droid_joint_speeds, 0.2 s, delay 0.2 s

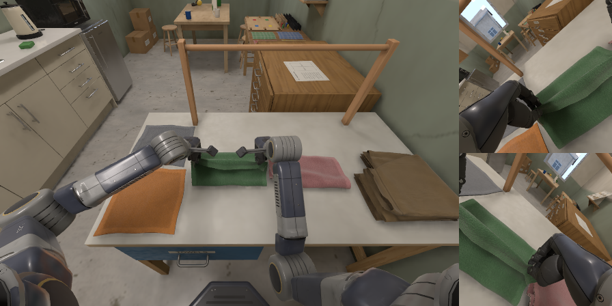R joints -28 27 20 99 -10 -82 -1, 552 -110 894, 10 0 -100, 99 9 10, 0, tips 16 32 124, 21 46 124, 4 44 123, -13 47 121, -27 49 109. L joints 42 63 -86 100 31 -72 54, 550 125 894, 8 -1 -100, -99 8 -8, 0, tips 17 -42 123, 22 -57 126, 6 -55 126, -13 -48 121, -27 -50 109. Torso joints 559. Base. Head 0 48. Camera 113 1 1418, 67 0 -74, 0 -100 0

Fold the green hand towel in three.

[0.01, 0.01, 0.00, -0.02, 0.00, 0.02, -0.01, 1.00, 0.000, 0.000, 0.000, 0.000, 0.000, 0.000, 0.000, 0.000, 0.000, 0.000, 0.000, 0.000, 0.000, 0.000, 0.000, -0.01, 0.00, 0.01, -0.03, 0.01, 0.02, -0.02, 1.00, 0.000, 0.000, 0.000, 0.000, 0.000, 0.000, 0.000, 0.000, 0.000, 0.000, 0.000, 0.000, 0.000, 0.000, 0.000, -0.001, 0.000, 0.000, 0.00, 0.00, 0.00]
